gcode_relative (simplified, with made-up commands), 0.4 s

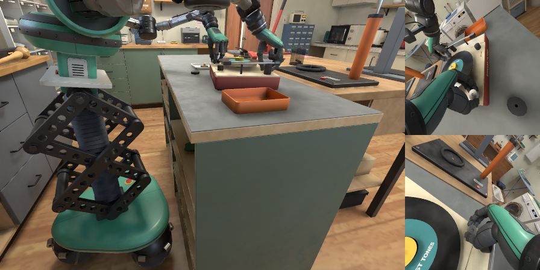R 618 -270 928, -1 0 -100, 91 -41 -1, 15, tips 18 32 123, 23 61 124, 5 64 124, -10 40 63, -21 39 56. L 534 -21 929, 0 2 -100, -5 100 2, 17, tips 14 -31 124, 25 -61 125, 6 -64 125, -10 -40 61, -21 -40 56. Base. Camera 18 -861 1057, 42 78 -47, 88 -47 1

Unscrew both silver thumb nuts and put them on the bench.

T1 G91 G1 X-0.2 Y-1.1 Z0.9 A0.5 B-0.2 C41.0 S0.8
T1 M100 (thumb) -2.7 0.1 0.2
T1 M100 (index) -0.7 -1.2 -0.2
T1 M100 (middle) -0.1 -1.1 0.4
T1 M100 (ring) 0.1 -0.1 -3.5
T1 M100 (little) -0.6 0.9 -3.7
T2 G91 G1 X0.7 Y-0.1 Z0.3 A-0.3 B-0.3 C41.1 S2.0
T2 M100 (ring) 0.1 -0.9 -4.1
T2 M100 (little) -0.8 -1.0 -3.6
